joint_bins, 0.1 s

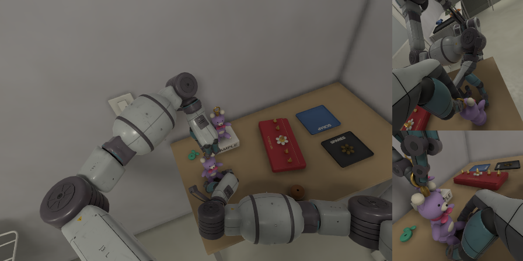R joints 71 -8 -91 94 -7 -108 152, 565 352 18, 55 45 -71, 64 -77 1, 39, tips 23 18 153, 22 98 155, 9 55 79. L joints 92 64 -70 95 118 -102 -101, 594 374 163, 0 0 -100, 70 71 0, 0, tips 22 -50 152, 25 -64 154, 9 -55 87. Torso joints 484. Base. Camera 128 224 872, 61 22 -76, 15 -98 -16

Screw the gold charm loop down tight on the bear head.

128 128 128 128 128 128 128 51 128 128 128 128 128 128 128 128 128 128 128 128 128 128 128 129 1 128 129 128 128 127 128 128 128 128 128 128 128 128
